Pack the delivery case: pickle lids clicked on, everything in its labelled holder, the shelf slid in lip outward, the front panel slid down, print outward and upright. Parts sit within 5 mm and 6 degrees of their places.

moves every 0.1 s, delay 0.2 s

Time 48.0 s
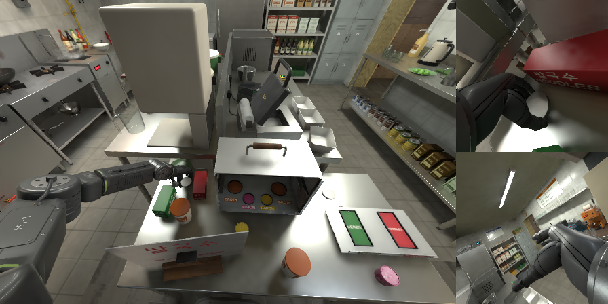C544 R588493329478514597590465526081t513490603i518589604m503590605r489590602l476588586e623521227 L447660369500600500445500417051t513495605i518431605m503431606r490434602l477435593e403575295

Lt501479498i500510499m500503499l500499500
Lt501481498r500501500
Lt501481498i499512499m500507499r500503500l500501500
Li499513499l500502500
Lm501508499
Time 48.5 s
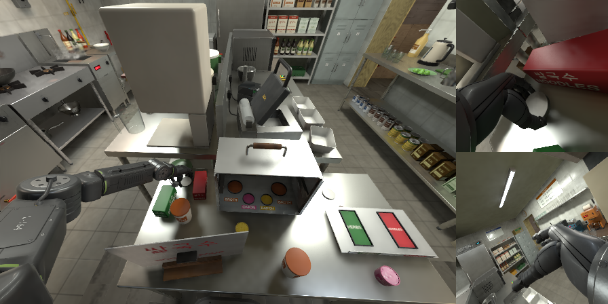C544 R588493329478514597590465526081t513490603i518589604m503590605r489590602l476588586e623521227 L447660369500600500445500417050t512492605i518430605m503430605r490436602l477435592e403575295

Lm501507499
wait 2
L500487498
L501474497e491484501
L505460493500502500500e484475497
L509452488501504499500e480472494
L515443481501507499500e477470490
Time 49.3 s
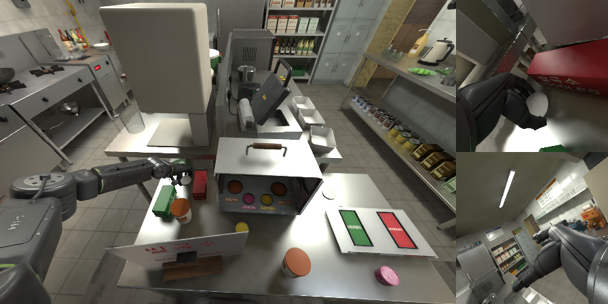C544 R588493329478514597590465526081t513490603i518589604m503590605r489590602l476588586e623521227 L447653368500600500444500417049t512493605i518431605m503430605r490437602l477436592e401571295

L518437475502509498500e476469488
L520432471502510498500
L521431469502511497500
L522432467501512497500
L523433465501513497500
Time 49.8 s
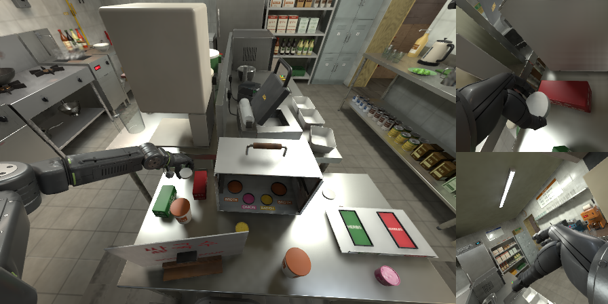C544 R588493329478513597590465526081t513490603i518589604m503590605r489590602l476588586e623521227 L454629360502600503435504424049t512493605i518431605m503430605r490437602l477436592e391559289

L524435463501514497500t502481498
L525437461501514497500
L527441458501516497500e491480490
L531445456501517496500e495481493
L536454453501520496500e499484498
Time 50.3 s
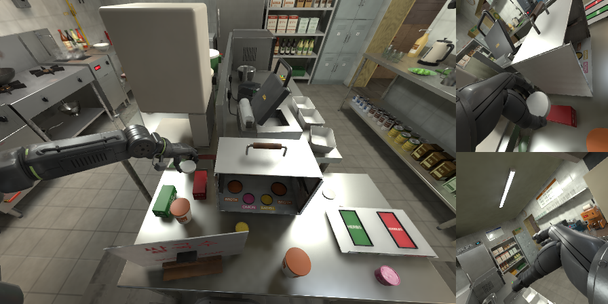C544 R588493329478514597590465526081t513490603i518589604m503590605r489590602l476588586e623521227 L464603346507600505423508437049t513493605i518431606m503431605r490437602l477436592e385550284

L542464451501522496500
L547480451501523496500
L552495452501524496500
L553514457500523496500
L552530462500522496500
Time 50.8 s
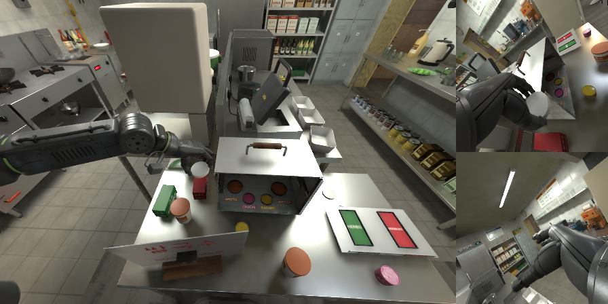C544 R588493329478514597590465526081t513490603i518589604m503590605r489590602l476588586e623521227 L481590328513599504409513461049t513493605i518431606m503431605r490437602l477436592e387546286

L548544468500520496500e530522529
L544553473501519496500
L538560478501516497500
L532566482501514497500
L527570485501513497500
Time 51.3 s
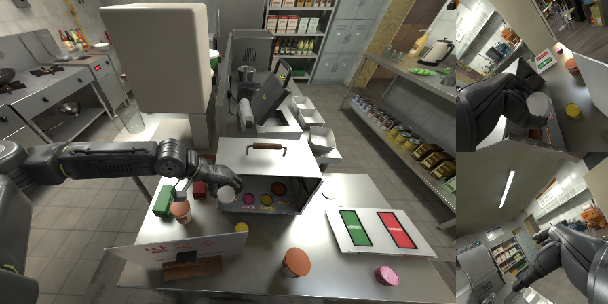C544 R588493329478514597590465526081t513490603i518589604m503590605r489590602l476588586e623521227 L500608315518598500402517488049t513493605i518431606m503431605r490437602l477436592e398555297

L522572488501512498500e530539511
L516567491502509498500e526535507
L511560493502507499500
L507548495501505499500
L503536496
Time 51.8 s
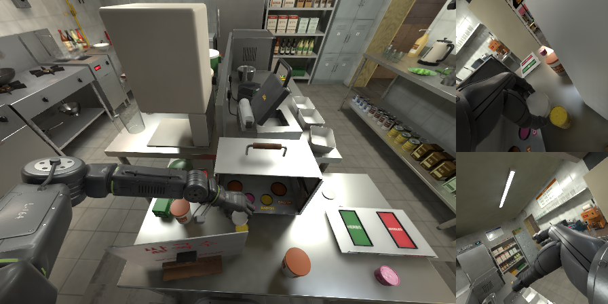C544 R588493329478514597590465526081t513490603i518589604m503590605r489590602l476588586e623521227 L509634311520598499402520503049t513493605i518431606m503431605r490437602l477436592e409570301

L501522498
hold
hold
hold
hold
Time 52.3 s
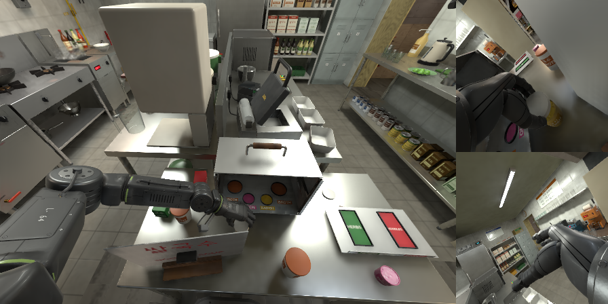C544 R588493329478514597590465526081t513490603i518589604m503590605r489590602l476588586e623521227 L510644310521598498402521506049t513493605i518431606m503431605r490437602l477436592e412575301

hold
hold
hold
hold
L498500499
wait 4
L500502499
